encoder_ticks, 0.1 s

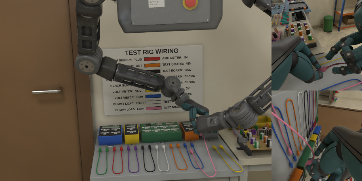R joints -34 52 -66 106 -119 -44 55, 81 -139 110, 87 0 -50, 0 100 0, 11, tips 15 29 124, 15 66 125, 6 44 74, -10 40 66. L joints 34 13 -100 88 73 -38 -14, 122 -140 97, -50 0 -87, -1 100 0, 0, tips 14 -34 125, 16 -54 126, 6 -44 67, -10 -41 60. Torso joints 590. Base. Camera -1296 153 610, 97 -3 -23, -4 -100 -4
1658,2643,1292,3250,699,1552,2673,11,15,29,124,15,66,125,6,44,74,-10,40,66,2438,2194,906,3047,2881,1619,1892,0,14,-34,125,16,-54,126,6,-44,67,-10,-41,60,590,0,0,2048

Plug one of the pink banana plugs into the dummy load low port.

1677,2632,1295,3235,703,1568,2684,5,15,32,124,15,62,125,6,44,74,-10,40,66,2437,2193,906,3047,2880,1619,1893,0,16,-44,122,17,-47,123,6,-44,67,-10,-41,60,590,0,0,2048
